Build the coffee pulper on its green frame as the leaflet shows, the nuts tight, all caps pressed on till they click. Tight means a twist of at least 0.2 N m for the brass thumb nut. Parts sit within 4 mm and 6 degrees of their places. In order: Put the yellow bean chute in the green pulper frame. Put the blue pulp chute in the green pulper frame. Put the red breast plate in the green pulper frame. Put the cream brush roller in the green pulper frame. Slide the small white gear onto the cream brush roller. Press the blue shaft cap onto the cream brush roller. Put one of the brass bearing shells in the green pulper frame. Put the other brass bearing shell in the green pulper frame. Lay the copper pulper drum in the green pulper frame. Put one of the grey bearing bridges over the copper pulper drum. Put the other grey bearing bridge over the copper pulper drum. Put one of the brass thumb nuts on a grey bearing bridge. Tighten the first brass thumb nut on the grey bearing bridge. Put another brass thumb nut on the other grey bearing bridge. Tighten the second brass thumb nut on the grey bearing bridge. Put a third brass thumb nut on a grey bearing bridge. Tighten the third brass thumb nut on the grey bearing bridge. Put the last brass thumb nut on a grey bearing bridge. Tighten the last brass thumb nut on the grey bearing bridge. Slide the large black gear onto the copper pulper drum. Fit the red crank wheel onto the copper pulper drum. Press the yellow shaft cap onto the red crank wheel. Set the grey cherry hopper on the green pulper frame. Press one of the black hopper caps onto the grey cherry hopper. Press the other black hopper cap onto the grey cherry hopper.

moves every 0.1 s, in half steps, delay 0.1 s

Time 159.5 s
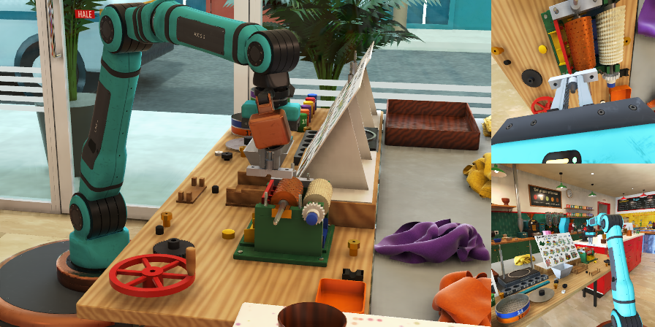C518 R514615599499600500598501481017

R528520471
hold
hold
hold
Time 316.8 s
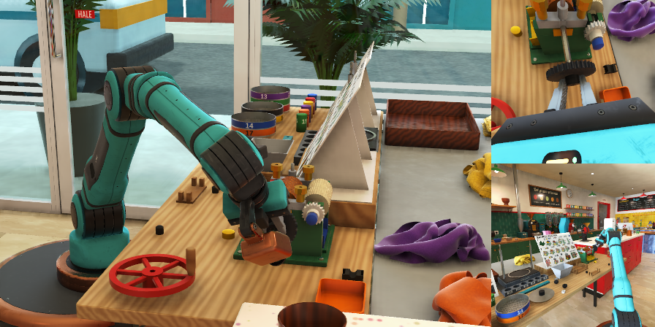C518 R514634564533576556594472483024

hold
hold
hold
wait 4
R499494504501500509500
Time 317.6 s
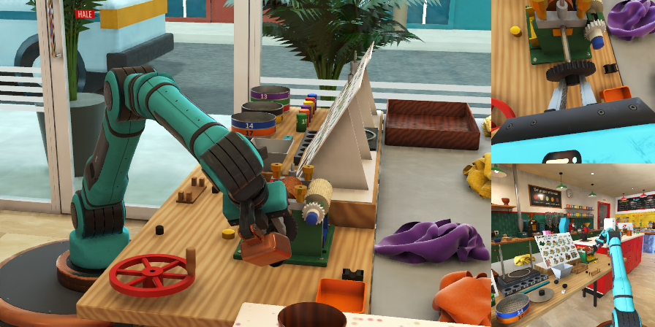C518 R514635564533576556594472482024

R499492508504500514500
R501494515504500514500
R501496521
R503494524
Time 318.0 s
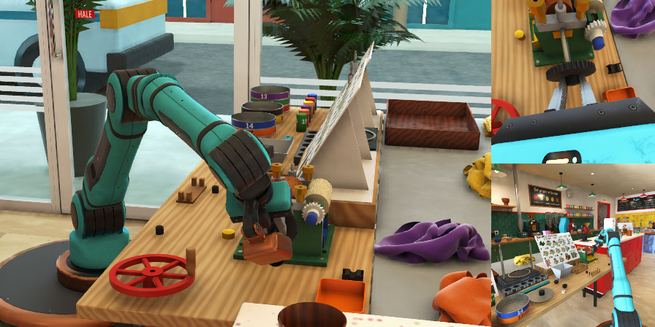C518 R514634565528577558596479481024

R503494524
R503496524
R503496524
hold
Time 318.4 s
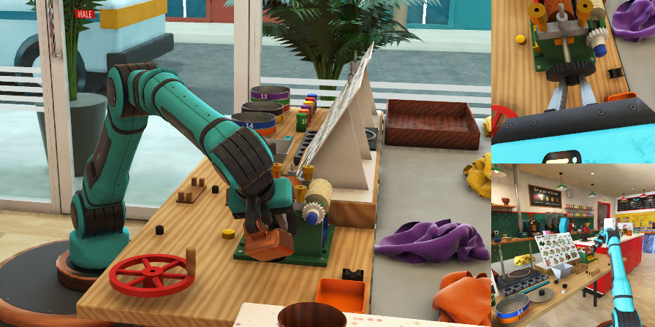C518 R515634569527577558596480482024

R500496513
hold
hold
hold
R501496517
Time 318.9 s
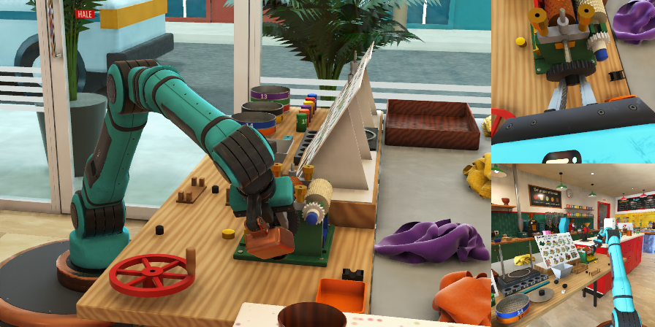C518 R515634571527577558596480482024

R505496535
R509494549
R509494551
R507496549
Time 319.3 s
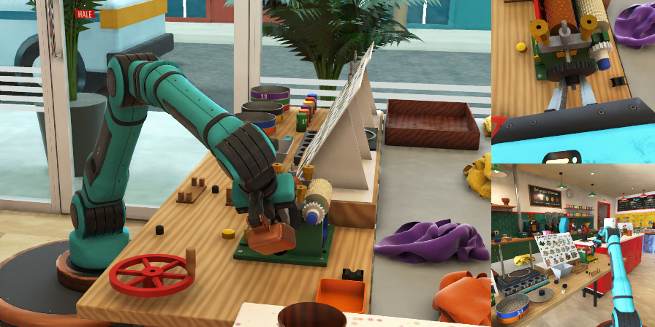C518 R516634577527577558596480482024

R507496544
R505496537
R503496528
R500496519
